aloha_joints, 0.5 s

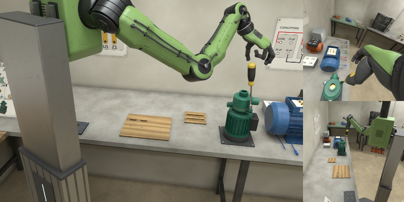R joints 40 36 88 -103 69, 589 -487 422, 27 4 -96, 14 -99 0, 56, tips 15 11 124, 24 82 125, 6 82 125, -10 40 66. Torso joints 923. Base. Camera -530 -760 767, 72 52 -46, 60 -80 2
[0.706, 0.627, 1.531, -1.801, 1.213, 0.59, 0.015, 0.011, 0.124, 0.024, 0.082, 0.125, 0.006, 0.082, 0.125, -0.010, 0.040, 0.066, 0.923, 0.000, 0.000, 0.000]

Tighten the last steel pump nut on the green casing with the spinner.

[0.684, 0.628, 1.617, -1.865, 0.917, 0.58, 0.015, 0.011, 0.124, 0.024, 0.082, 0.125, 0.007, 0.082, 0.125, -0.010, 0.040, 0.067, 0.923, 0.000, 0.000, 0.000]
